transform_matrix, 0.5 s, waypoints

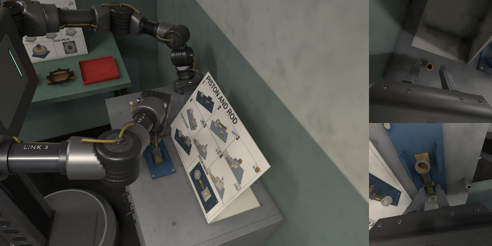R 517 26 47, -7 28 -96, -96 -27 -1, 26. L 681 198 53, 18 -45 -87, -93 -36 0, 46. Camera 537 -639 898, 9 66 -75, 99 -9 4
right matrix: 0.260 -0.963 -0.071 0.517 -0.921 -0.270 0.282 0.026 -0.291 -0.008 -0.957 0.047; gripper: 0.026
left matrix: 0.311 -0.934 0.176 0.681 -0.816 -0.357 -0.454 0.198 0.487 -0.003 -0.874 0.053; gripper: 0.046

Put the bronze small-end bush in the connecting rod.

right matrix: 0.349 -0.936 -0.042 0.516 -0.899 -0.348 0.265 0.017 -0.263 -0.055 -0.963 0.097; gripper: 0.040
left matrix: 0.309 -0.934 0.177 0.681 -0.815 -0.356 -0.457 0.198 0.490 -0.003 -0.872 0.031; gripper: 0.038
